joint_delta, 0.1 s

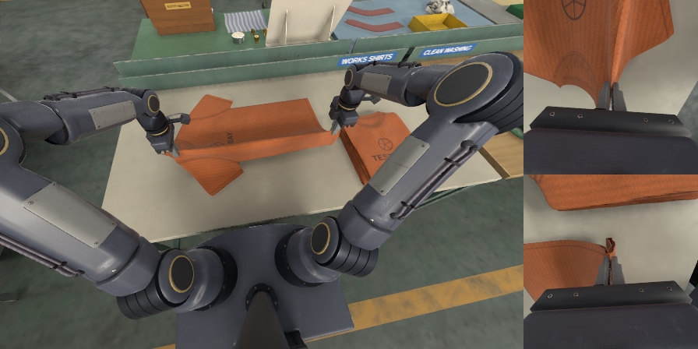R joints 23 27 8 89 -26 62 -94, 476 -379 120, 0 0 -100, -100 0 0, 3. L joints 6 28 11 97 -29 60 -71, 476 227 121, 0 0 -100, -100 0 0, 4. Torso joints 477. Base. Camera 37 -12 672, 47 -8 -88, -18 -98 0

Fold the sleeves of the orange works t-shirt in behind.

R488497505463505542497497 L493497505462509542490497
